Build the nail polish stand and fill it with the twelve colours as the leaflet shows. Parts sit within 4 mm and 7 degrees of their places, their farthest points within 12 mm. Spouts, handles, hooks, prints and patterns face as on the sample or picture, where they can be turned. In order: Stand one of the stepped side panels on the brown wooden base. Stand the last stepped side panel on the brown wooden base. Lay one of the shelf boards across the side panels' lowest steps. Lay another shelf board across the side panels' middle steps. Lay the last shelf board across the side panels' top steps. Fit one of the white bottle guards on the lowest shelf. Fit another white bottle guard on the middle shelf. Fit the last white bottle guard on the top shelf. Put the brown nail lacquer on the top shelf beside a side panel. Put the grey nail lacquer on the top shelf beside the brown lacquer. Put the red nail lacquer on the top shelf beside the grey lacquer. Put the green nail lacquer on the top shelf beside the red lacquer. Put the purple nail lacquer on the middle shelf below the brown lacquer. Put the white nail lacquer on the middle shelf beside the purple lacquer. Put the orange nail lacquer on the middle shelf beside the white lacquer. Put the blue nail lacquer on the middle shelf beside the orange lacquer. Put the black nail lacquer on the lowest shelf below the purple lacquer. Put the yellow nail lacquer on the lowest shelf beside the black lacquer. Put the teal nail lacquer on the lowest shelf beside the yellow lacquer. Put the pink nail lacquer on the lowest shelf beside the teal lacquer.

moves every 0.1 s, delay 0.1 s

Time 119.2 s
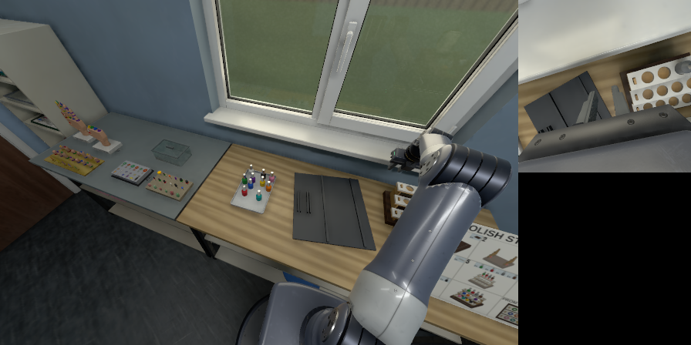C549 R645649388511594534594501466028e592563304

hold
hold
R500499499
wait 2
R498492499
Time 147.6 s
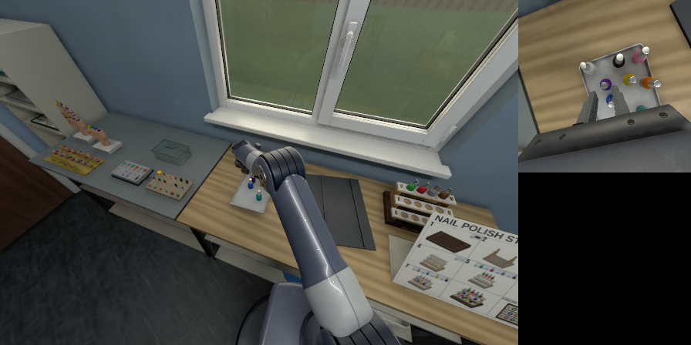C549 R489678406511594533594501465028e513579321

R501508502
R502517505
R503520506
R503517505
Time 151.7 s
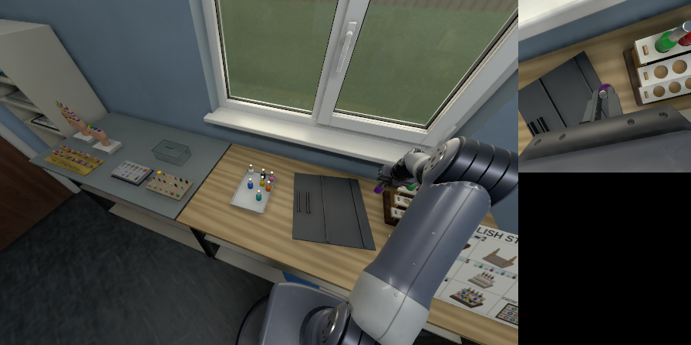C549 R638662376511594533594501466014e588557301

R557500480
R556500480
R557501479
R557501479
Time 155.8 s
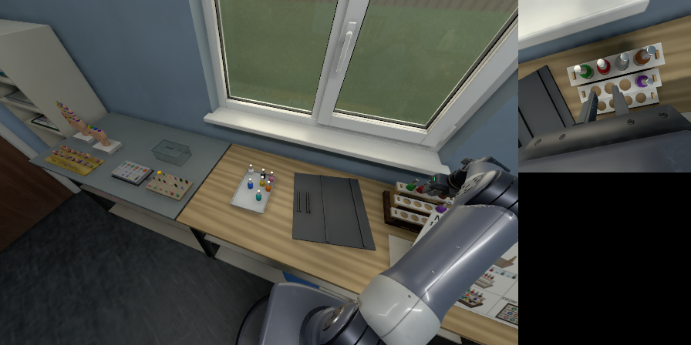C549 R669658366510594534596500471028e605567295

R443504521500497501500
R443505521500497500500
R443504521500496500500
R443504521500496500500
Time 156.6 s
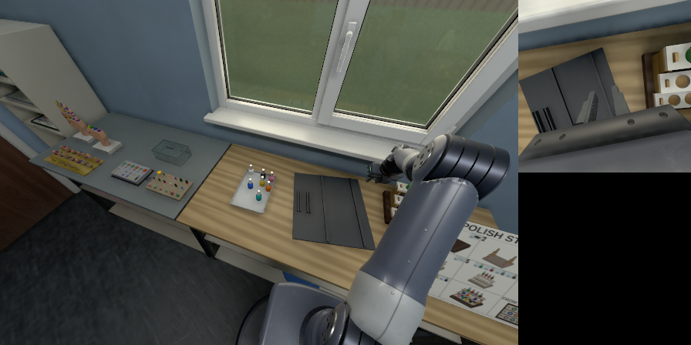C549 R619663385505594534598501482028e582557305

R443504520501497500500
R443504519500496500500
R442505519500496500500
R442505519500496500500
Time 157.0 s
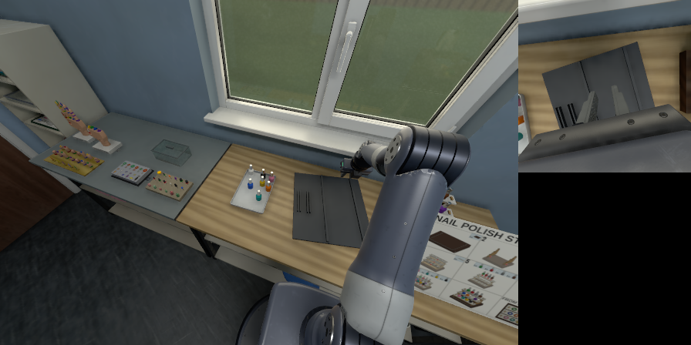C549 R597665392505594534599500486028e573556309

R442504518500497501500
R442504518500497501500
R442504517500496500500
R442504516501496500500
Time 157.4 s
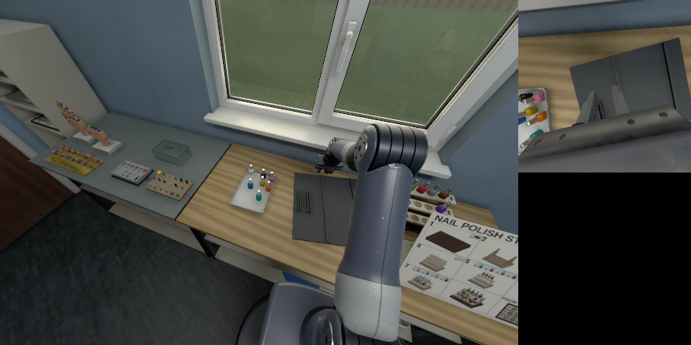C549 R571667400503594534600501491028e561558314

R442504516501496500500
R442505516500496500500
R442504516500497501500
R441504515500497501500
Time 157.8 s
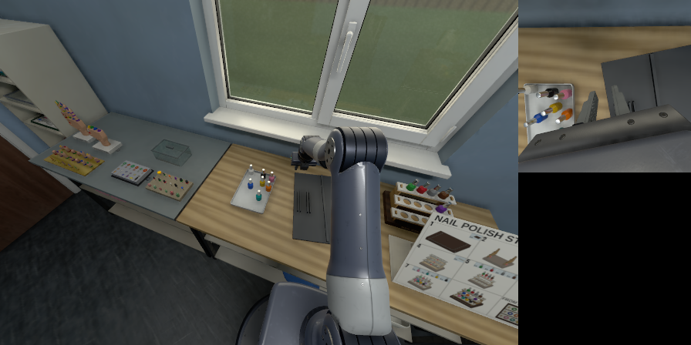C549 R545669407501594534600500497028e548562319

R441504514501496500500
R441504514501496500500
R442504513500497501500
R442505513500497501500
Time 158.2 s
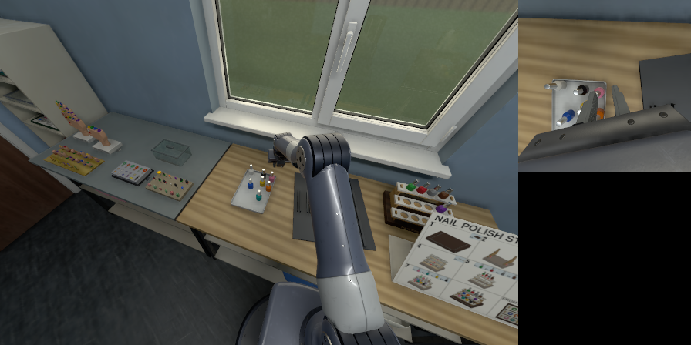C549 R516672414499594534600501502028e532572323

R443505513501496500500
R445507512501496500500
R454508510500497500500
R467509507
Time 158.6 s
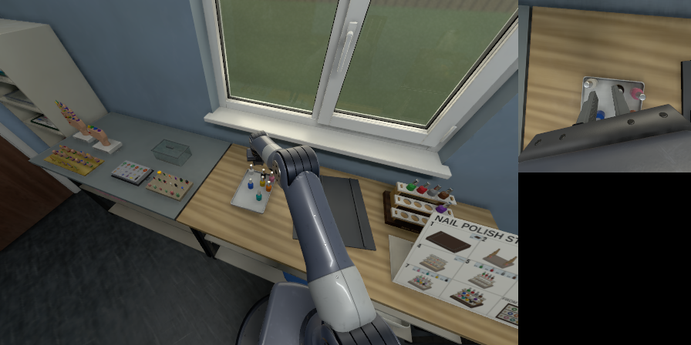C549 R493675419497594534600500508028e520585326

R480509504501499501500
R491506501501499501500
hold
hold
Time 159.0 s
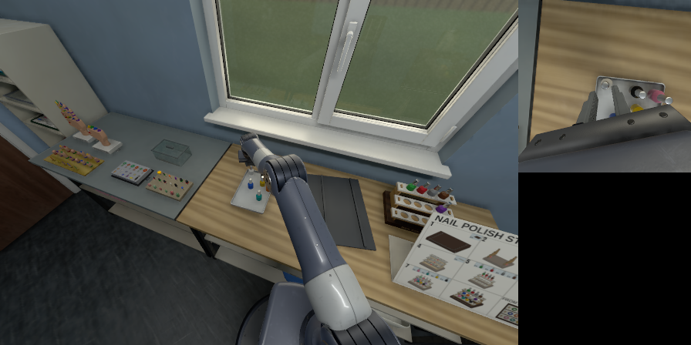C549 R487679421496594535600501509028e517590327

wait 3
R502498499
hold
hold
R501499498
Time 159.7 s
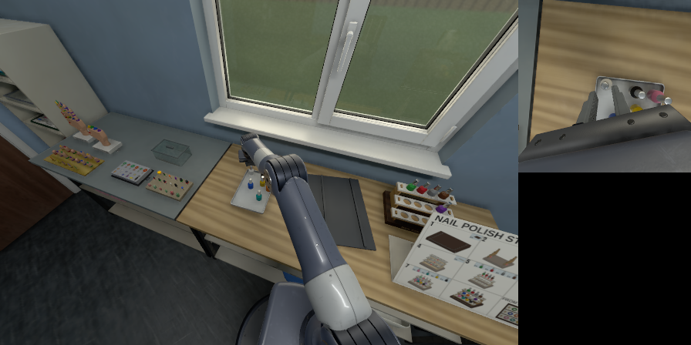C549 R487678421496594535600501509028e517590327

hold
R501500499
R501508502
R500517505
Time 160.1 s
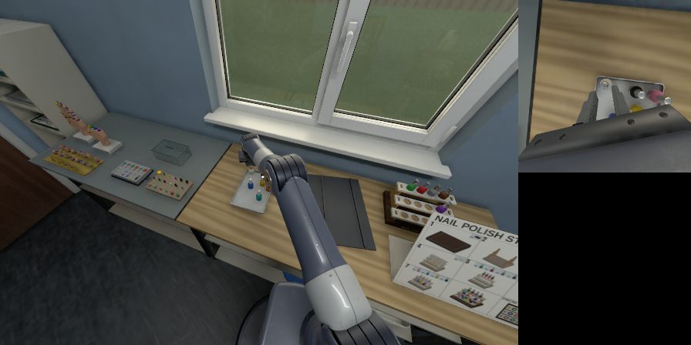C549 R487679421496594535600501509028e517590327

R500520507
R500517506
R500509503
hold
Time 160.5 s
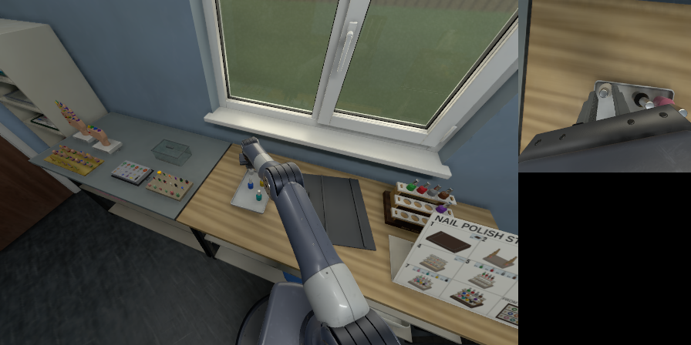C549 R487687424496594535600501509028e517600329

hold
R501499498500500500481
hold
hold
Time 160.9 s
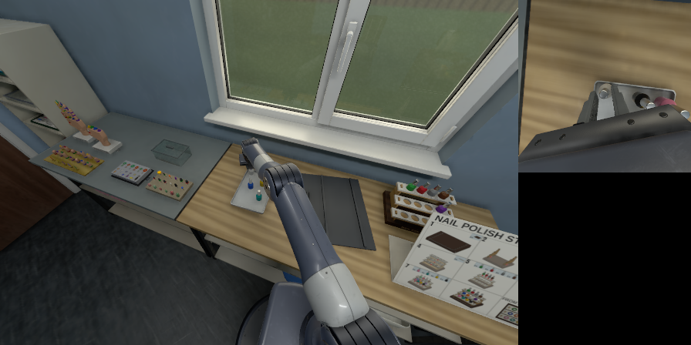C549 R487687424496594535600501509022e517600329

hold
R500498499
hold
R500497499
R501488499
R502476499
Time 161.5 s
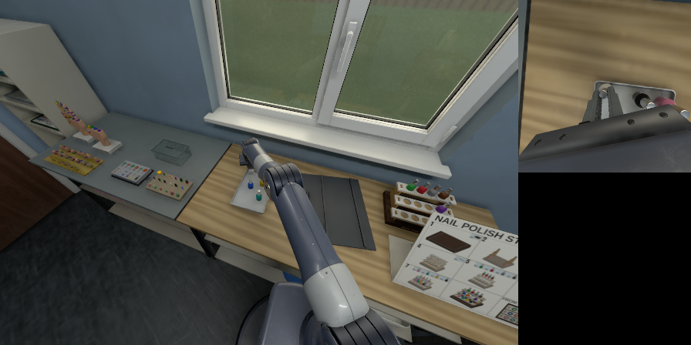C549 R487687424496594534600501509014e517600329

R508463496
R516456493500501500500
R528458490500502500500
R539468486500503500500
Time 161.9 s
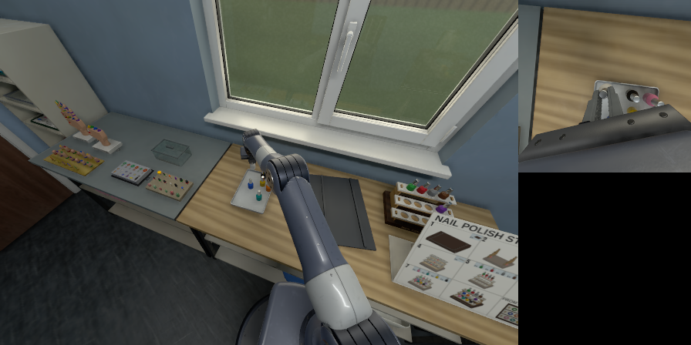C549 R491673423496594535600501508014e519588327

R547480483500503500500
R550490481500503500500
R552496481499503500500
R553498481499503500500
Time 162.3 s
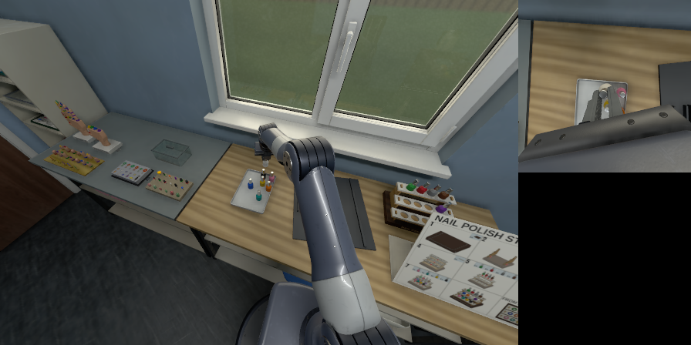C549 R509664417498594535600501504014e529570322

R553499481500503500500
R552499481500504500500
R552499481500504499500
R552499482500503499500
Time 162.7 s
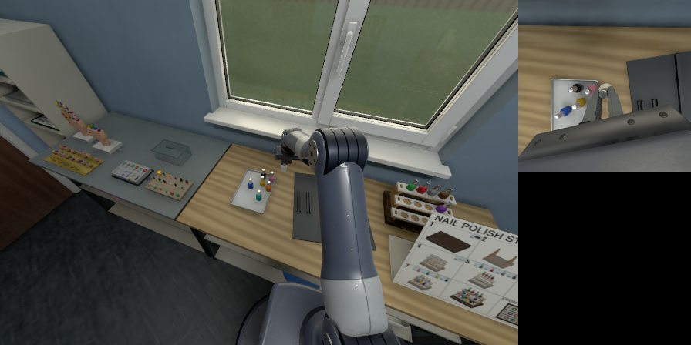C549 R532664409499594535600501499014e540561318

R553499481500503500500
R553499481500503500500
R552499481500503500500
R551499481500504500500
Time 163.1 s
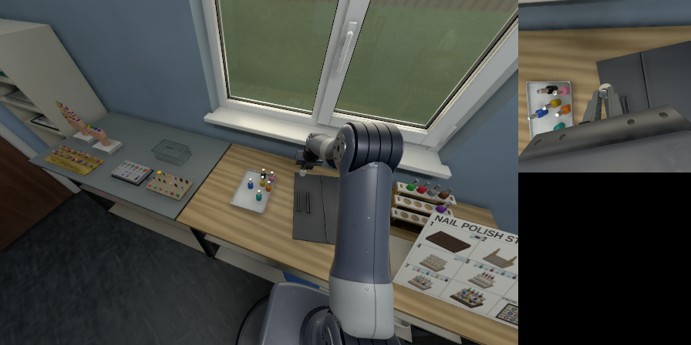C549 R555664402501594535600501494014e551556314

R553499481500504500500
R553499481500503499500
R552499482500503499500
R551499482500504500500
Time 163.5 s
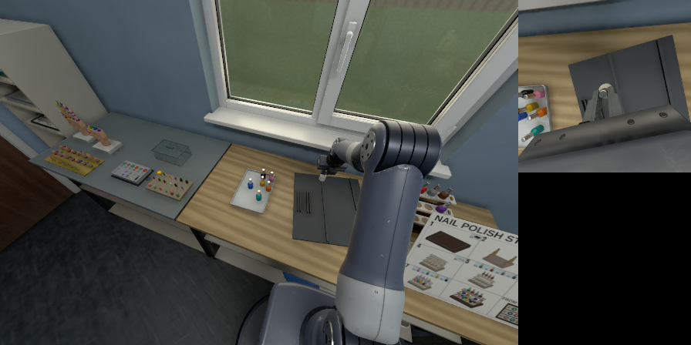C549 R578664394503594535599501489014e562554310

R552499481500504500500
R552499481500503500500
R552499482500503500500
R553499482500504500500
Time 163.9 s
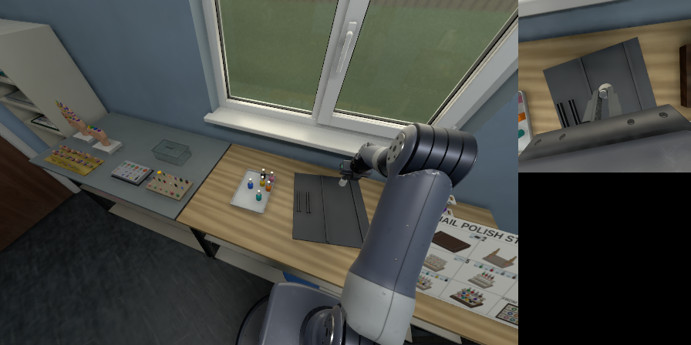C549 R601664387505594535599501484014e573554307

R552499481500504499500
R551499481500503499500
R551500481500503500500
R552499482500503500500
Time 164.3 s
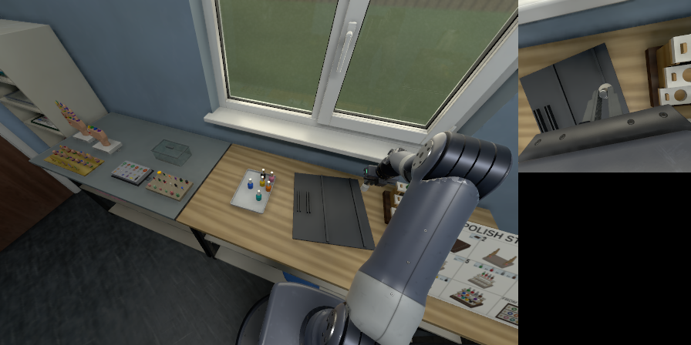C549 R627664379507594534598501479014e587557302

R552499482500504500500
R552499482500504499500
R552500481500503499500
R551499481500503500500
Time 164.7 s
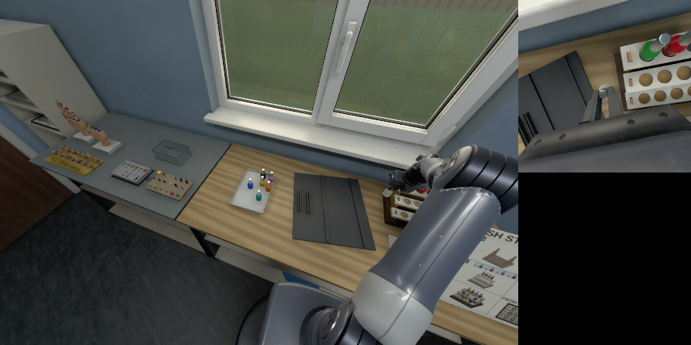C549 R647664372508594534597501474014e596561299

R552499481500504500500
R551499482500504499500
R549499483500503499500
R546499484500503500500
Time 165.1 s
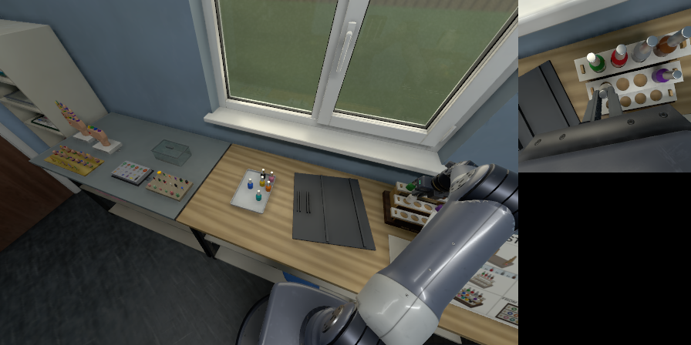C549 R672664364510594533595501469014e609572295

R535499487
R524499491500502499500
R511499495
R503499498
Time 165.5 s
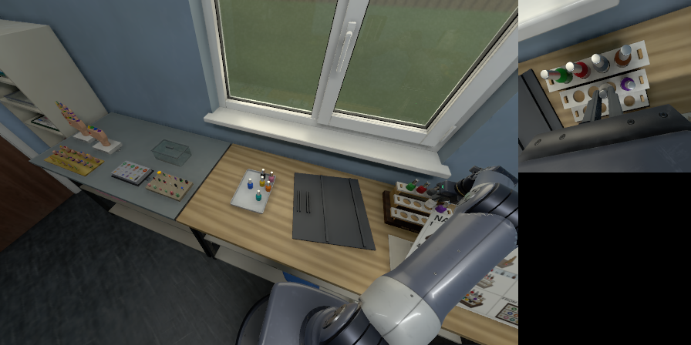C549 R686664359512594533594500466014e615580293

hold
hold
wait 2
R498499500
R497499500
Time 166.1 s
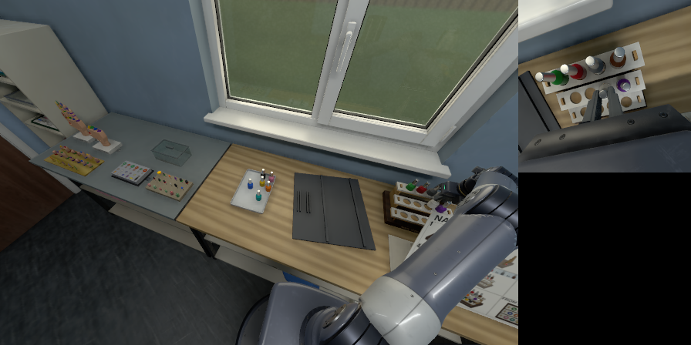C549 R687664359512594533594500466014e615580293

hold
hold
hold
R500505499
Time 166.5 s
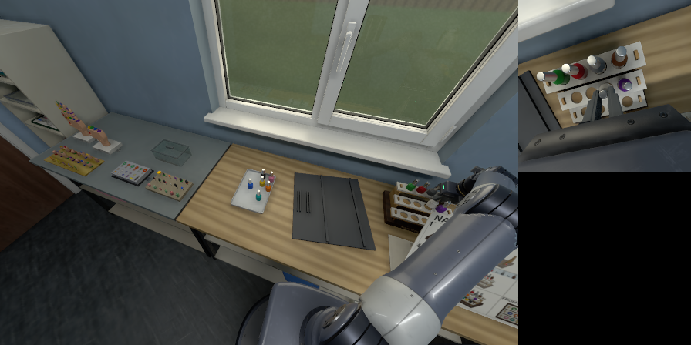C549 R686664359512594533594500466014e615579293

R500510498
R499512498
R499509499
R499505499
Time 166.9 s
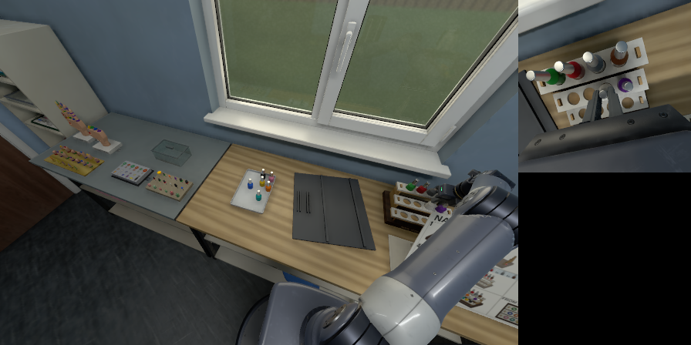C549 R686669359512594533594500466014e616581294

R499501499500500501514
R499500499
hold
hold
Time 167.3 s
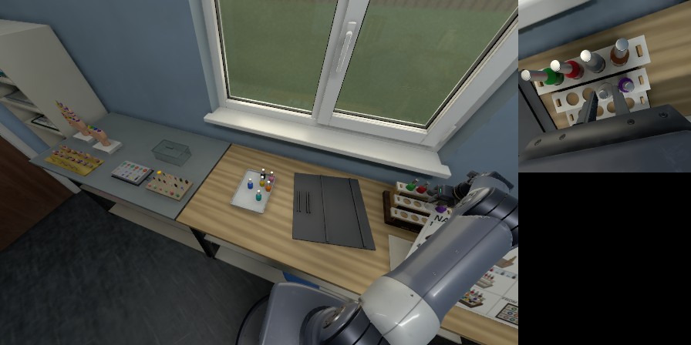C549 R686669359511594533594501466028e616582294

R499497499
R499488499
R497477500
R488474504
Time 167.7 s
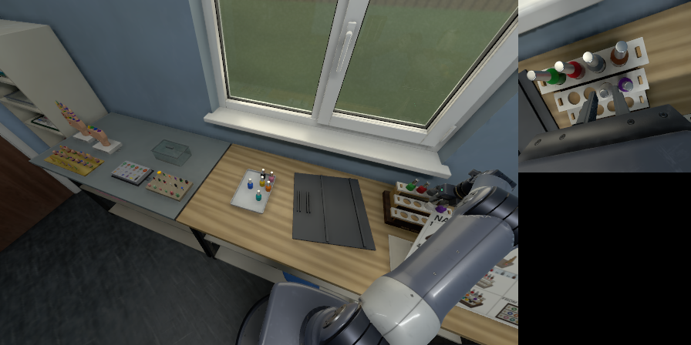C549 R686666359511594533594501466028e615581293

R476477508
R462485513
R452493516
R446500519
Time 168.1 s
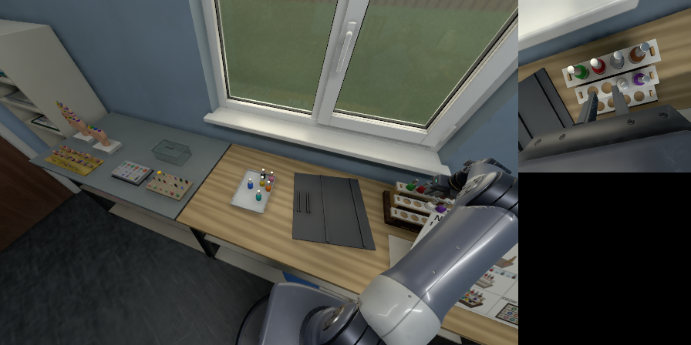C549 R671658365511594533594501465028e606568295

R447504518
R446506518
R447506518
R447506518
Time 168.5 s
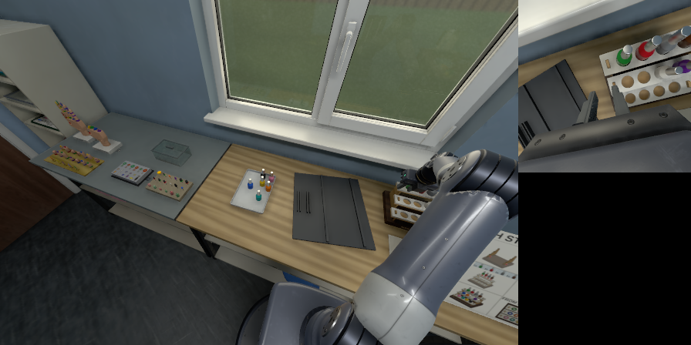C549 R648661373511594533594501465028e594560299

R446507517
R447506515
R446506515
R446506514
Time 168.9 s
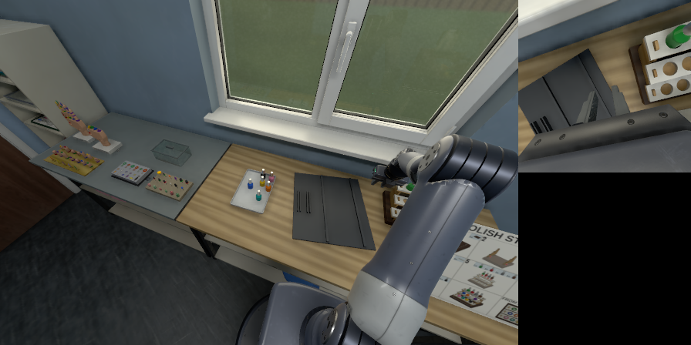C549 R627663379511594533594501465028e586557302

R445507513
R446506512
R446506511
R445506510
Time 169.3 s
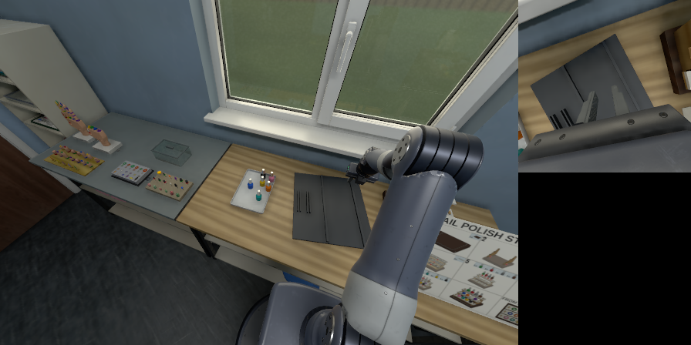C549 R603667385511594532594501465028e575554307

R445506510
R446506509
R445507508
R445507507
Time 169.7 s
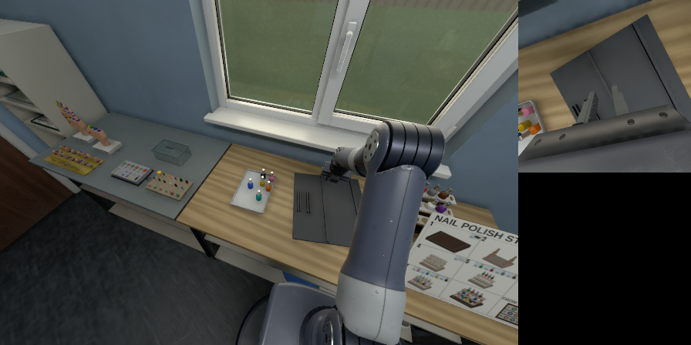C549 R576670389511594532594501465028e559554312

R445506506
R445506504501500500500
R445506504
R445506503
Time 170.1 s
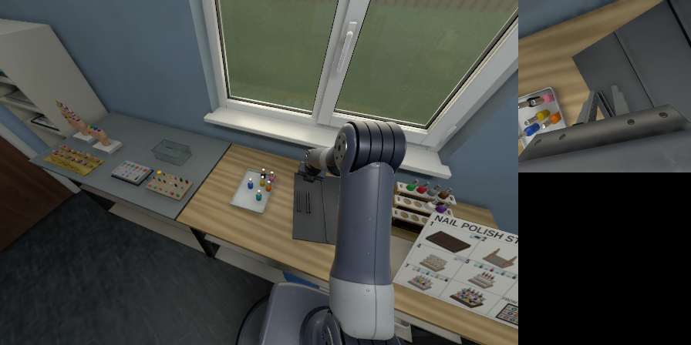C549 R552673392512594533594501465028e546556314

R445506503
R445506502
R445505501
R446505500
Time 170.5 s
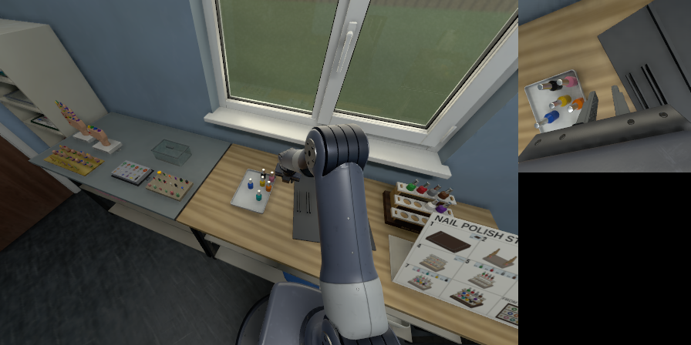C549 R528676393512594533594501465028e533560316

R450505500
R462504500
R475503500
R488501499
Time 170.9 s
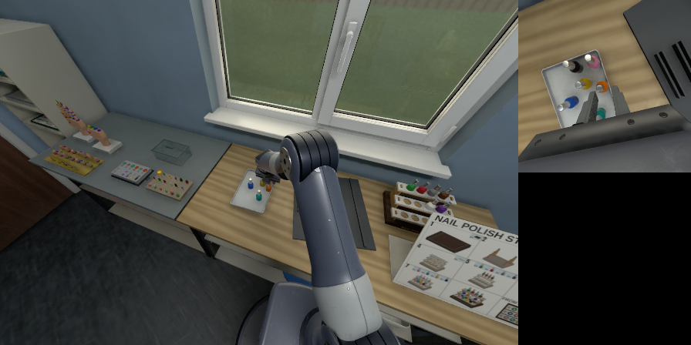C549 R511678393512594533594501465028e524563316

hold
R500499499
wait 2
R501499499
R502499499
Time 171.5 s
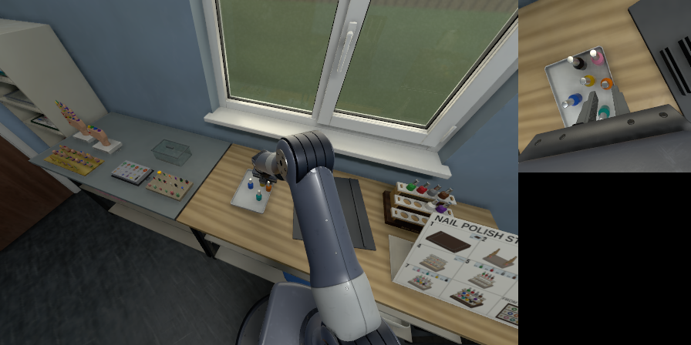C549 R509679393511594533594501465028e523564316

R503499499
hold
hold
hold
R502508502
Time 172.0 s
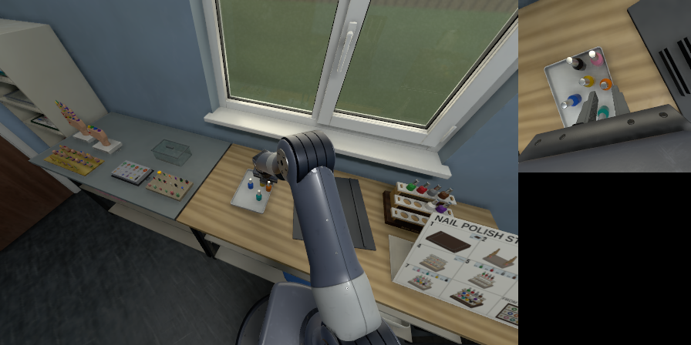C549 R510679393511594533594501465028e523564316

R503517505
R504520506
R503517505
R502509503
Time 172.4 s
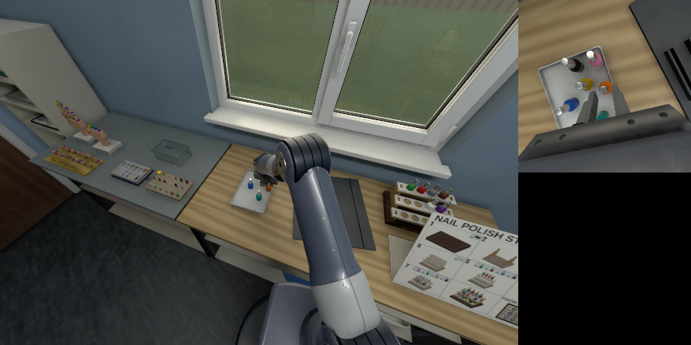C549 R511686395511594533594501465028e523570320

hold
R500499499
R500499498500500499481
hold
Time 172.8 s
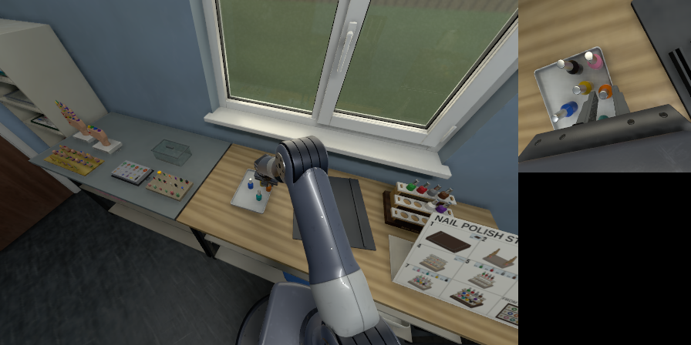C549 R511687396511594533594501465028e523571321

hold
hold
hold
hold
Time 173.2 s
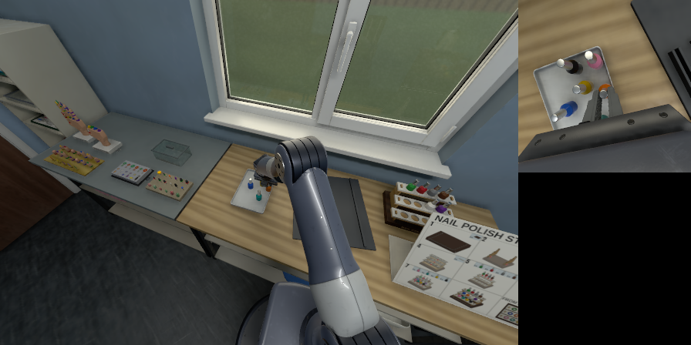C549 R511687395512594533594500465014e523571321

R501498499500500501495
R501489499
R502477499
R507463498
R515456496
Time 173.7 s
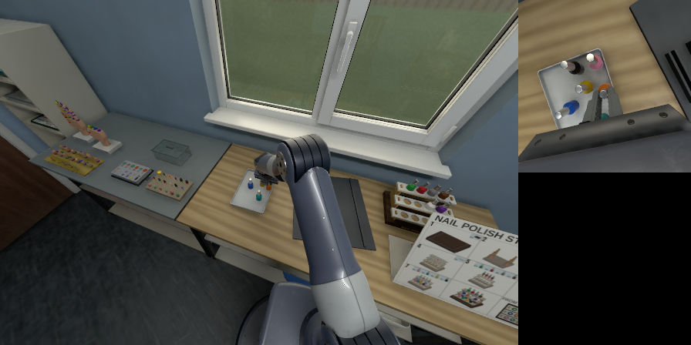C549 R512681395511594533594501465014e525564317

R527460493
R539469490
R547480489
R551488489
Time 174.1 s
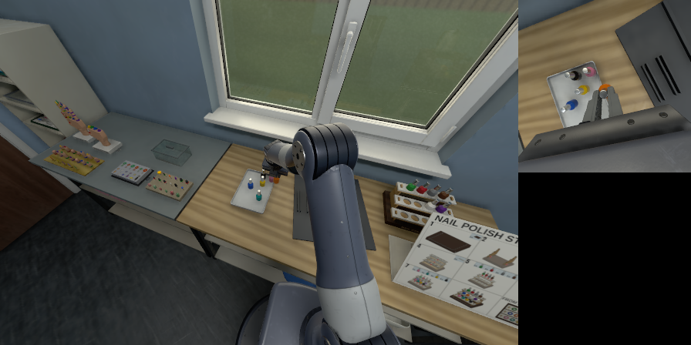C549 R525665393511594533594501465014e534553311

R552495488500500499500
R552498488
R553499488
R553500487
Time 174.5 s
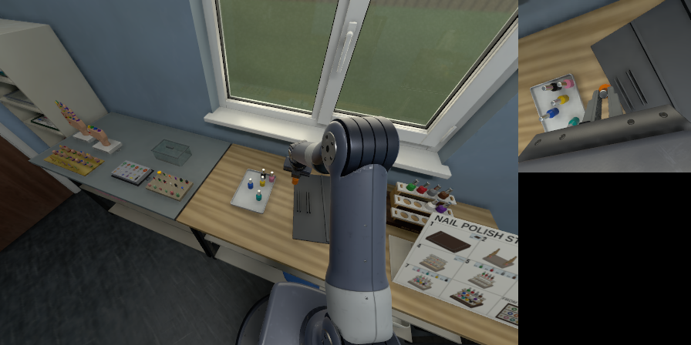C549 R545663389512594533594501465014e543550308

R552499488
R553499488
R554499488
R553499488
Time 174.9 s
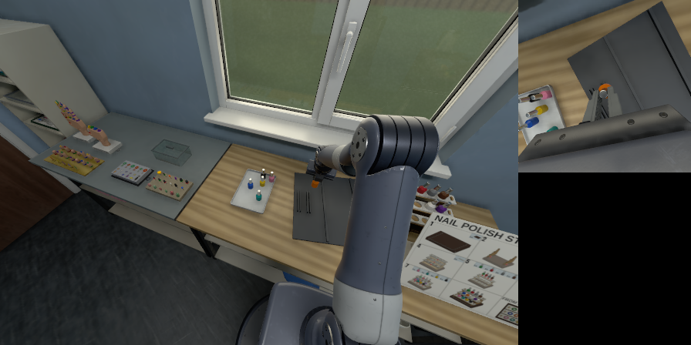C549 R568664384512594533594500465014e554548306

R553499488
R553499488
R553499488500500500500
R552499488
